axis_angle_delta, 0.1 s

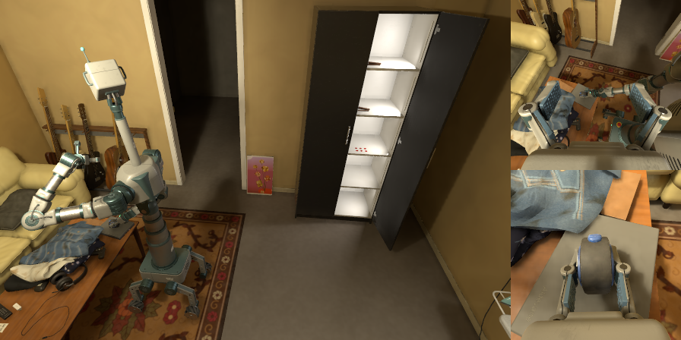R 494 -208 61, 84 12 -52, 15 -99 0, 31. L 303 -16 797, 24 -82 -52, -97 -25 -4, 96. Base. Camera -805 1232 1660, 9 -82 -57, -99 -10 0

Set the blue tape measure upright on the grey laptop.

right position: -0.1 0.0 -0.1; rotation: 0.56 0.82 -0.14 0.1; gripper: 0.0
left position: 0.0 0.0 0.0
